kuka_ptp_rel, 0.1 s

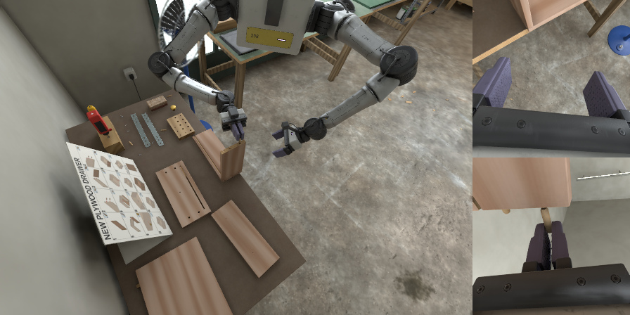R joints 60 36 -83 110 -29 -44 93, 593 -40 1067, 87 49 0, -49 87 0, 6. L joints 98 37 -137 103 -5 12 -106, 506 118 935, 13 -74 -67, -99 -9 -9, 94. Torso joints 392. Base. Camera 1087 9 1700, -53 -6 -85, -18 98 5

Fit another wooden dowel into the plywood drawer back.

R: PTP_REL {A1 -0.21, A2 0.05, A3 0.05, A4 -0.10, A5 -0.30, A6 0.15, A7 0.15}
R: GRIP(0.0)
